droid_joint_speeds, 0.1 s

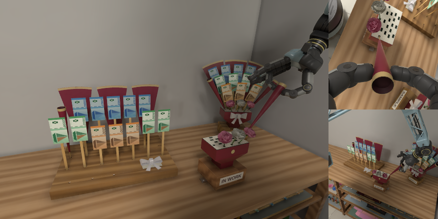R joints 54 58 1 88 32 60 -91, 546 -447 347, 18 54 -82, 94 15 31, 21, tips 0 -25 157, 30 97 176, 0 19 159, -30 104 173. Torso joints 821. Base. Camera 188 232 490, 82 -47 -33, -49 -87 3

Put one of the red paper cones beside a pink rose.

[0.07, 0.08, 0.05, -0.05, 0.02, 0.07, -0.05, 0.96, 0.000, 0.000, 0.000, 0.000, 0.000, 0.000, 0.000, 0.000, 0.000, 0.000, 0.000, 0.000, -0.001, 0.000, 0.000, 0.00]
